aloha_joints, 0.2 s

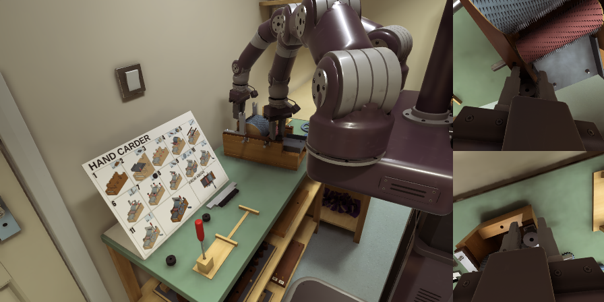R joints 14 67 8 58 0 38 -8, 610 -324 145, 14 -3 -99, -9 -100 2, 28. L joints -53 56 27 54 -1 42 19, 368 -217 138, 1 0 -100, -57 -82 -1, 27. Torso joints 820. Base. Camera -4 625 581, 52 -70 -48, -83 -56 -7
[-0.927, 0.972, 0.473, 0.947, -0.015, 0.737, 0.335, 0.29, 0.238, 1.177, 0.143, 1.004, -0.003, 0.671, -0.147, 0.30, 0.820, 0.000, 0.000, 0.000]

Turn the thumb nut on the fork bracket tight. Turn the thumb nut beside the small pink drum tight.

[-0.935, 0.888, 0.535, 1.036, -0.017, 0.671, 0.343, 0.28, 0.236, 1.090, 0.200, 1.116, -0.004, 0.593, -0.144, 0.29, 0.820, 0.000, 0.000, 0.000]
